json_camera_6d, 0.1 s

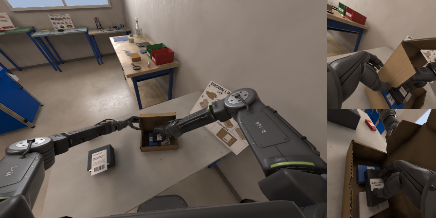R -27 176 707, -3 66 75, -81 -46 37, 33, tips 12 17 104, 18 62 106, 3 62 105, -11 63 102, -23 64 91. L -143 100 696, 90 41 13, -23 72 -66, 47, tips 11 -9 104, 17 -69 105, 3 -69 105, -11 -69 102, -23 -70 92. Base. Camera 701, 0 -68 -74
{"right": {"position": [-0.027, 0.176, 0.707], "rotation": [-0.587, 0.597, -0.546, -0.809, -0.458, 0.369], "gripper": 0.033, "thumb": [0.012, 0.017, 0.104], "index": [0.018, 0.062, 0.106], "middle": [0.003, 0.062, 0.105], "ring": [-0.011, 0.063, 0.102], "little": [-0.023, 0.064, 0.091]}, "left": {"position": [-0.143, 0.100, 0.696], "rotation": [0.365, -0.560, -0.743, -0.230, 0.719, -0.655], "gripper": 0.047, "thumb": [0.011, -0.009, 0.104], "index": [0.017, -0.069, 0.105], "middle": [0.003, -0.069, 0.105], "ring": [-0.011, -0.069, 0.102], "little": [-0.023, -0.070, 0.092]}, "base": [0.000, 0.000, 0.000]}

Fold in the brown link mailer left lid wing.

{"right": {"position": [-0.027, 0.184, 0.714], "rotation": [-0.589, 0.594, -0.548, -0.807, -0.470, 0.358], "gripper": 0.035, "thumb": [0.013, 0.014, 0.105], "index": [0.018, 0.063, 0.106], "middle": [0.003, 0.062, 0.105], "ring": [-0.011, 0.063, 0.102], "little": [-0.023, 0.064, 0.091]}, "left": {"position": [-0.123, 0.094, 0.694], "rotation": [0.363, -0.553, -0.750, -0.263, 0.711, -0.652], "gripper": 0.032, "thumb": [0.013, -0.024, 0.103], "index": [0.017, -0.063, 0.105], "middle": [0.003, -0.066, 0.105], "ring": [-0.011, -0.064, 0.102], "little": [-0.023, -0.066, 0.092]}, "base": [0.000, 0.000, 0.000]}
